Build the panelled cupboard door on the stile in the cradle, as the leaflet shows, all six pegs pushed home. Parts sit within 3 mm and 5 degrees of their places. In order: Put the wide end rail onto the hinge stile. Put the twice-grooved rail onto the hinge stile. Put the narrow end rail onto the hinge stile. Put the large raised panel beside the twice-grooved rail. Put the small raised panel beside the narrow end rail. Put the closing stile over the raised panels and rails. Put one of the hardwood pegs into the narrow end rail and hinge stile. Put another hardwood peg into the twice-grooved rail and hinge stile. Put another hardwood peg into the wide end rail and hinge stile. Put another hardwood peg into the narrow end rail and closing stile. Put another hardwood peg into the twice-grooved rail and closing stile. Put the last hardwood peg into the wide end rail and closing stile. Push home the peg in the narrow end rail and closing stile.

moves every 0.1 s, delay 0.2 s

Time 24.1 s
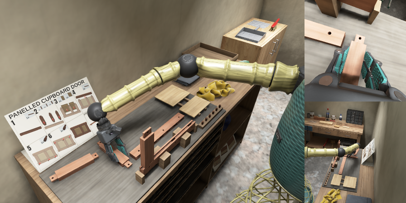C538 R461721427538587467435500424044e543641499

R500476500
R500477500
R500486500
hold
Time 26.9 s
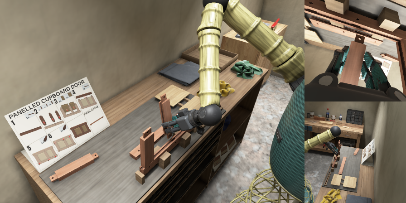C538 R523682439442565549435499424044e566566501

R508510499505500505500
R503511500
R501510500
R501507500
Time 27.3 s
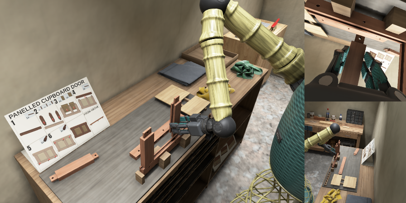C538 R530684439434550556435500424044e560566488

R500504499
R500501499
hold
hold
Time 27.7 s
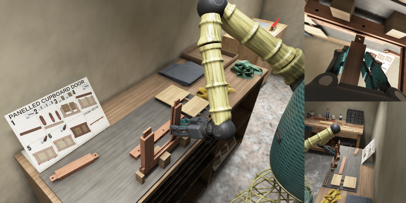C538 R530687439434550556435500424044e558568486

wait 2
R500502500e498504500
R500505500e496507499
R500508499e494508497
R500509499e495507495
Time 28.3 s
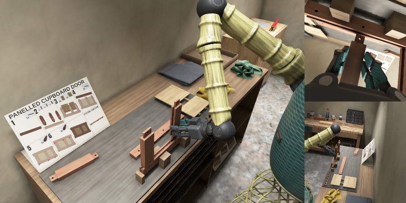C538 R530687439434550556435500424044e558569486

R501509500e495509496
R501508500e495508497
R500505500e497505497
Re499502499
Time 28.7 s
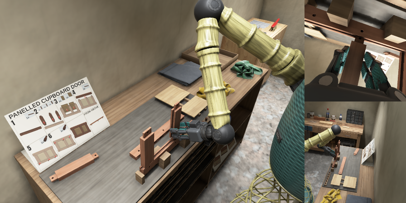C538 R530692439434550556435500424044e556572485

hold
hold
R500503500
R500507500
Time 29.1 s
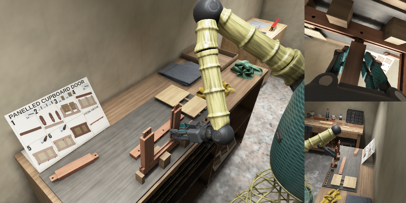C538 R530693439434550556435500424044e555573485

R500509500501501501500
R500508500501501500524
R500504500500500500500
hold
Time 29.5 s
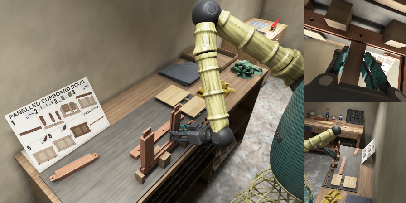C538 R530696439434549557435500424044e553575483

hold
hold
hold
R513488487
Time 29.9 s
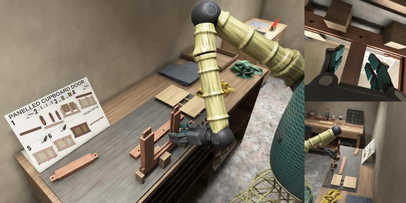C538 R530696439434549557435500424068e553576483

R523475476499501499500e510472472
R514464475494504497500e521462487
R497458480490508495500e526467517
R485456486487510494500e527475536
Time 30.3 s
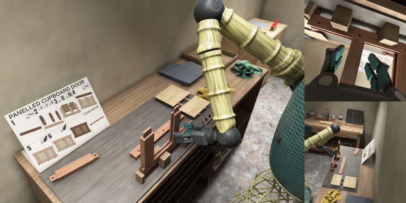C538 R536690433435551556434499425068e554571478

R481455488485510493500e526482540
R481453486485510493500e524486537
R481452484486510494500e521490532
R480455486486510494500e517495526
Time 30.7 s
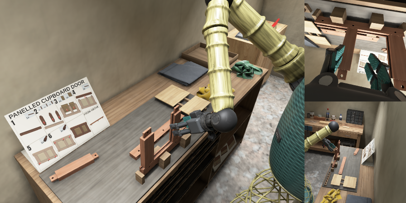C538 R530670426449567553424493436068e565559489

R479458488485510494500e513498522
R477463488485511494500e507502518
R476469488486511494500e502506513
R473475489486510495500e498509510
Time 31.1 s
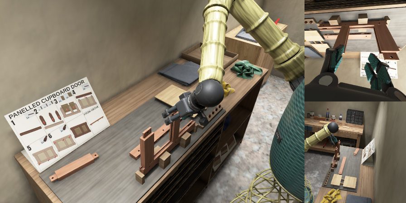C538 R522651420463582544414489450068e573556500

R471481491486510496500e495512509
R469487492486511496500e492515507
R468493492486511496506e489517505
R465500493486511497500e487520504
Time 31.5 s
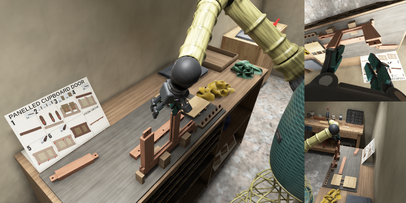C538 R510641416477592531406487468068e572560505

R463505494486512498500e486522503
R461511496487512498500e485525502
R459516497487511498500e483528502
R457523498487512499500e482531502
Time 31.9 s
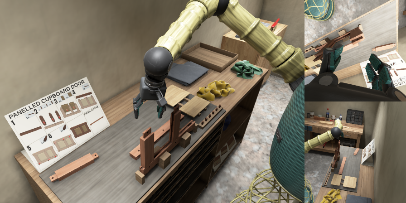C538 R495642413486598514401488487074e567568506

R455526498487513499500e483532501
R455528499487512499500e483533499
R455528499487512500500e484534499
R456530499488513501500e485534498
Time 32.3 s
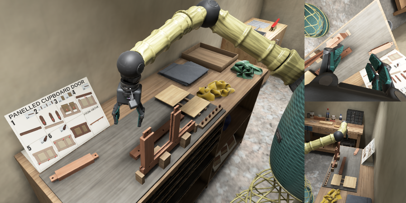C538 R478650412491600499401491505074e559581506

R457531499488513501500e486532496
R458532499489513502500e487531495
R459533500490514502500e487532494
R460534501491514503500e488531493
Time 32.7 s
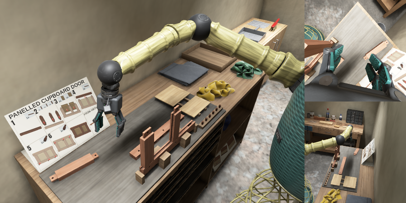C538 R457664411490598481404496528074e552595504

R461535501492514504500e489529492
R462537501493515504500e490530491
R463537501494515504500
R463539501494515505500
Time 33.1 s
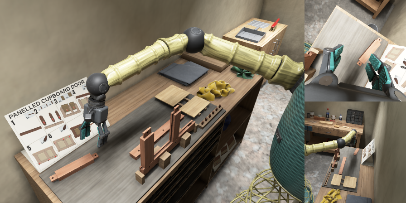C538 R441676411484595472411498545074e546609500

R463539501495515506500
R464539502495515505500e492527483
R465538501495515505500e491531481
R469538500496513505500e492529480
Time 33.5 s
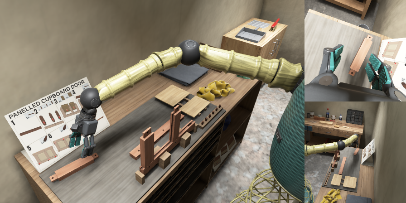C538 R423695412471590468425499566074e542621493

R473535498497510504500e494526478
R482527495499506503500e494521479
R490517494500503502500
R495509496
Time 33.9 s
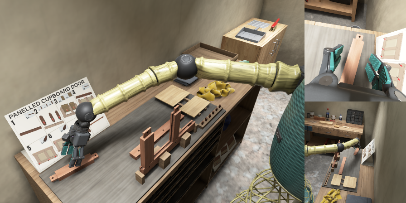C538 R410710412462587468437501578074e538634484

R498504498
R500503498
hold
R500500499
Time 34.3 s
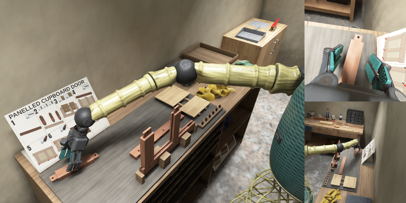C538 R408714411461587469438500579074e537638479

hold
hold
R497506497
R494513495
R494517493
